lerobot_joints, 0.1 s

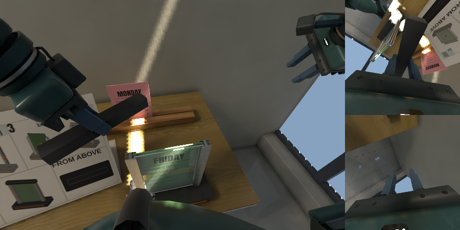R joints 95 87 -65 123 -96 94 -51, 407 -401 322, 50 -10 -86, 86 -7 51, 36. L joints 96 44 -62 132 -76 91 -145, 320 80 316, 18 -34 -92, 85 53 -3, 30. Torso joints 334. Base. Head -11 44. Camera 110 -16 515, 71 -14 -70, -19 -98 0
{"right_j1.pos": 95.1, "right_j2.pos": 87.0, "right_j3.pos": -65.1, "right_j4.pos": 122.8, "right_j5.pos": -95.9, "right_j6.pos": 94.2, "right_j7.pos": -50.6, "right_grip.pos": 33, "left_j1.pos": 96.2, "left_j2.pos": 43.5, "left_j3.pos": -61.5, "left_j4.pos": 131.8, "left_j5.pos": -75.5, "left_j6.pos": 90.9, "left_j7.pos": -145.4, "left_grip.pos": 27, "t1.pos": 333.8, "forward.pos": 0.0, "left.pos": 0.0, "turn_left.pos": 0.0, "pan.pos": -11.0, "tilt.pos": 44.0}

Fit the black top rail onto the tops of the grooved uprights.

{"right_j1.pos": 95.2, "right_j2.pos": 87.0, "right_j3.pos": -65.1, "right_j4.pos": 122.8, "right_j5.pos": -95.9, "right_j6.pos": 94.1, "right_j7.pos": -50.7, "right_grip.pos": 33, "left_j1.pos": 97.1, "left_j2.pos": 35.9, "left_j3.pos": -63.9, "left_j4.pos": 129.1, "left_j5.pos": -75.8, "left_j6.pos": 89.5, "left_j7.pos": -150.1, "left_grip.pos": 0, "t1.pos": 333.6, "forward.pos": -0.2, "left.pos": -0.1, "turn_left.pos": 0.0, "pan.pos": -11.0, "tilt.pos": 44.0}
